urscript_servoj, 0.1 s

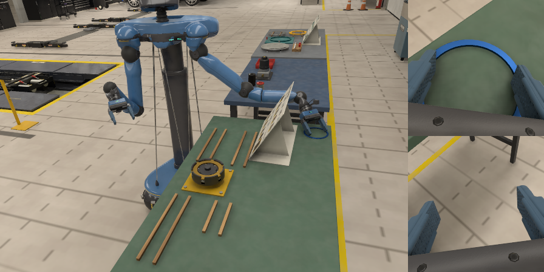R joints 11 2 142 39 -98 152, 485 -152 131, 64 52 -57, 63 -77 1, 94. L joints 77 47 46 47 -60 117, 377 892 18, 73 37 -57, 45 -89 0, 92. Torso joints 584. Base. Camera 1913 551 848, -86 -16 -49, -15 99 -6
servoj([0.1918, 0.0316, 2.4710, 0.6880, -1.7143, 2.6538]) # right
rq_move(1) # right
servoj([1.3497, 0.8219, 0.7950, 0.8191, -1.0545, 2.0477]) # left
rq_move(7) # left
set_torso([0.584])
set_base([0.000, 0.000, 0.0000])

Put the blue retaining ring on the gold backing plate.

servoj([0.1937, 0.0311, 2.4717, 0.6897, -1.7148, 2.6532]) # right
servoj([1.3516, 0.8199, 0.8610, 0.7969, -1.1036, 2.0962]) # left
rq_move(0) # left
set_base([0.000, 0.000, 0.0001])
